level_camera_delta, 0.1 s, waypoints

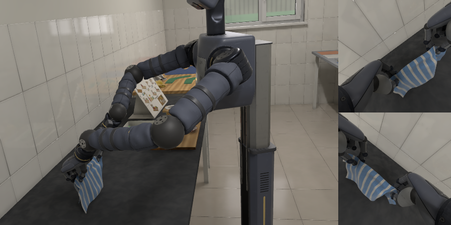R -353 578 1225, -2 99 -13, -100 -2 0, 0, tips 17 45 122, 22 57 125, 6 55 124, -10 43 56, -22 42 51. L -382 581 1065, 4 99 16, 95 2 -31, 0, tips 18 -47 120, 24 -59 126, 7 -57 125, -10 -43 56, -22 -42 51. Base. Camera 706, -3 31 95, 100 8 0

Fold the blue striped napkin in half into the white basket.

R506460504502498498500t502523489i498485494m499487493r499500500l501499501 L506462502497502500500t501480490i496517493m498514493r500500500l501501500 B500500500
